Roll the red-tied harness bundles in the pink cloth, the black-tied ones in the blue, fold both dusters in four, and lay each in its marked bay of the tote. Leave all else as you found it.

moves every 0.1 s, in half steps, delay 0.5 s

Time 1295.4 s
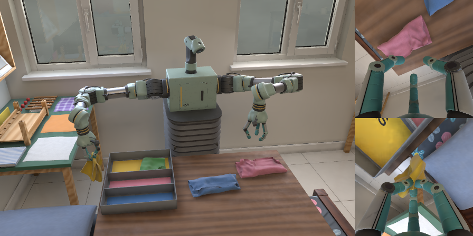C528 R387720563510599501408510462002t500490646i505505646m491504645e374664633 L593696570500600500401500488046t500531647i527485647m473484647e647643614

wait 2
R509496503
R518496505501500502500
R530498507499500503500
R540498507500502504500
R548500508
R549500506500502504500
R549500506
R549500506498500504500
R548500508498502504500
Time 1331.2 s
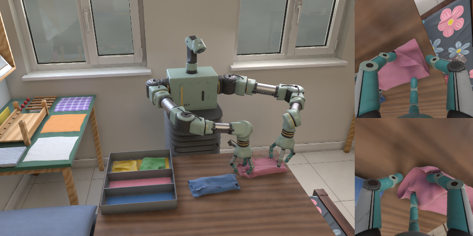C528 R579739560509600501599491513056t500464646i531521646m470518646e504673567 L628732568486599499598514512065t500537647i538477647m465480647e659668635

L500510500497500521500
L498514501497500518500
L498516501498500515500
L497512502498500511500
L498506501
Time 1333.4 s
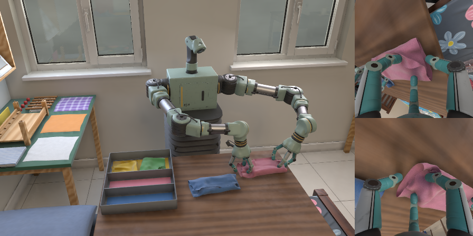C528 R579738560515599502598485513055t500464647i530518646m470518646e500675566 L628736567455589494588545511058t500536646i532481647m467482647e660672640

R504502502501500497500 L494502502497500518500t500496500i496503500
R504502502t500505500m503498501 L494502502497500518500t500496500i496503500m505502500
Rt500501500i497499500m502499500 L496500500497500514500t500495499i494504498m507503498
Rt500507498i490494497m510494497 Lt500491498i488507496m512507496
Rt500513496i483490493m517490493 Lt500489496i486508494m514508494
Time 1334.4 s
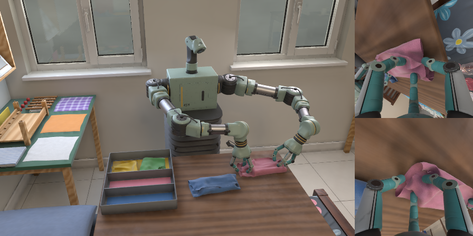C528 R580739560516599502598484512031t500476644i519511644m479511644e500675566 L627736567445583493583555510028t500523644i519489644m482489644e660674641

Rt500496501 Lt500501501m498499501
R498498501499500498500t500503501i496498500m505497500 L497498502500500504500t500498500i499501500m502501500
R498500501500500496500i496498500m504498500 L497500502498500515500t500496499i496503499m504503498
R501500502500500493500m504498500 L497500502497500525500t500498500i499501500m501501500
R502500503501500490500t500501500i499500500m501499500 L497502502496500534500
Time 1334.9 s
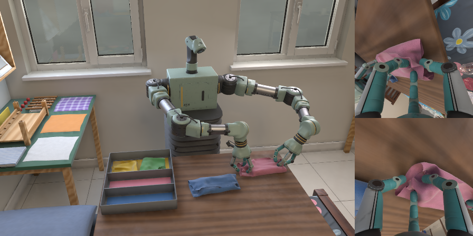C528 R580739560516599502598484512042t500472646i526515646m474515647e500675566 L627736567445583493583555510026t500522645i517489645m482489645e660674641

R504500502t500508497i490494496m511494495 L496500500496500531500t500500501i501500501m499500501
Rt500516493i480488490m521488489 Lt500499500
Rt500518492i477487488m523487487 L498498501498500511500
R498496501501500497500t500511496i486492493m514492493
Rt500502501i497499500m503499500 Lt500500501i501500501m499499501
Rt500499502i501501502m500501502 Lt500501501
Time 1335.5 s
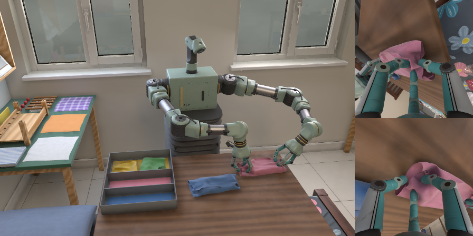C528 R580738560519598502597481512034t500475646i522513646m478513647e498677565 L627736567435575492575566509022t500520645i516490644m484491645e659676640

Rt500498502i502502503m498502503 Li501499501
Rt500497502i503502503m497502503
Ri503503503m497502503
Rt500498502i503502502m497502502
Ri502502502m498502502
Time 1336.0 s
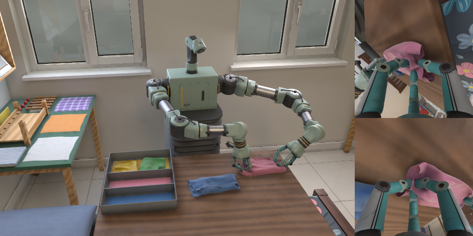C528 R581739560521598502597479512005t500488643i509504641m492504641e498677565 L627736567430570491570571508023t500519646i517490646m483490646e659677640

Rt500499501i502502501
Rm499501501
hold
Ri501501501
Rm499501501
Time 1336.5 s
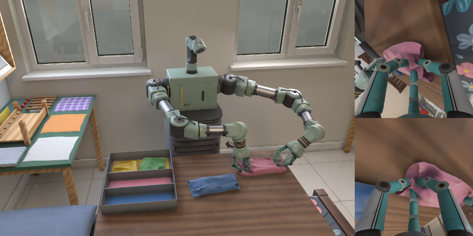C528 R581739560521598502597479512014t500485646i514507645m487507646e498677565 L627736567430570491570571508024t500520646i517490646m483490646e659677640

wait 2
Ri500501500
hold
Rt500499501
Rt500502499i496499498m504498498 L497496502501500497500t500498499i498502499m502501499
Rt500510495i487493493m513492492 L496494500502500492500t500495498i494504497m506504497
Rt500518490i477488485m523487484 L494492502504500483500t500491497i489507495m511507495
R499498503501500497500t500520488i476487482m524486481 L494490502503500472500t500490496i488507494m512507494
R499500503500500496500m522488483 L492486503505500463500i491506495m510505495
L491486501504500457500t500494498i493504497m507504497
R499498503500500496500 L491486501504500455500
R502498503 L490488499504500455500
L491490501505500456500t500493497i493504496m508504496
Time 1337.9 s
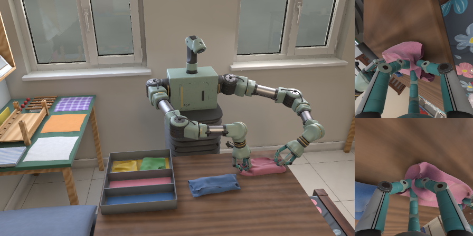C528 R581739560522598503597478512003t500489644i508504642m492504643e498677565 L626736567436577492576564509004t500512643i508495642m492495642e660676640

R502498503 L490492499505500463500
R502498503 L493494500503500472500i492504496
L496494500501500483500
hold
hold
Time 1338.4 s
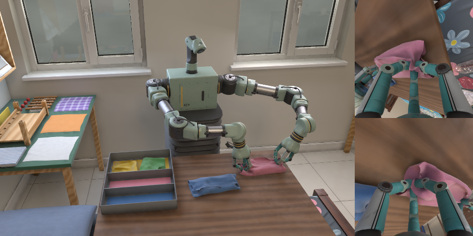C528 R581739561524597502596476512003t500489644i508504642m492504643e497679565 L626734567459591495590542511003t500511644i508496642m492496642e660672639

hold
hold
hold
hold
hold
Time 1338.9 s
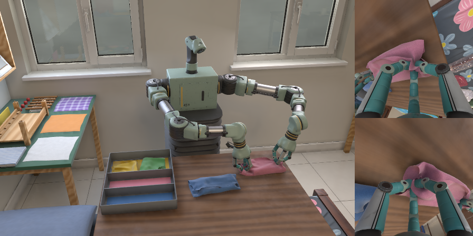C528 R582739561524597503596476512003t500489644i508504642m492504643e497679565 L626734567470595496595530512003t500511644i507496643m492496643e659671637

R498494501 L498494501
R500490500
R501484502 L496490500
R504480502 L496488500
R505476504 L496484500
R505474504 L497484502
R504472502 L497484502
R504474502 L497486502
R503478501 L497486502
R501482502 L497488502
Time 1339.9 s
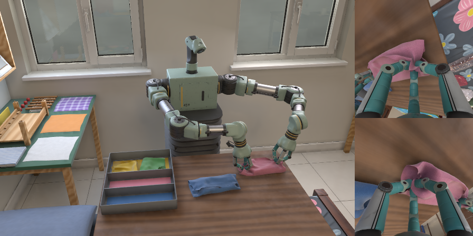C528 R582737561524597503596476512003t500489644i508504642m492504643e498677565 L625733566470595496595530512003t500511644i507496643m492496643e659670637

R501488502
hold
hold
hold
R498494501 L497494502
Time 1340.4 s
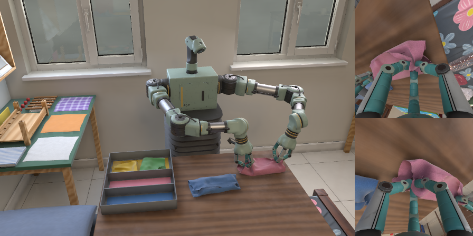C528 R584732561524597503596476512003t500490644i508504642m492504643e499674565 L625731567470595496595530512003t500511644i507496643m492496643e659670637

R499490503 L497490502
R499486503501500497500 L496486500
R502482503501500494500 L496484500
R502480503 L496482500e498488489
R502478503501500494500 L496480500
R502478503501500494500 L496480500
